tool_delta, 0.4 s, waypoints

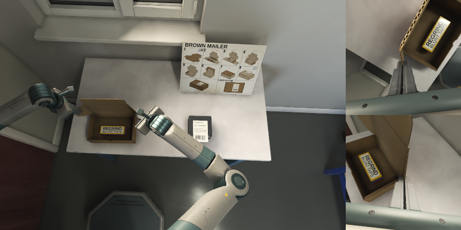R -166 1009 356, -49 75 44, 64 -3 77, 2. L -454 994 368, 11 99 12, 60 3 -80, 2. Base. Camera 1969, 0 94 33, 100 0 0

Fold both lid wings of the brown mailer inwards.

R493475503471510520498 L494523503514510466498 B500500500
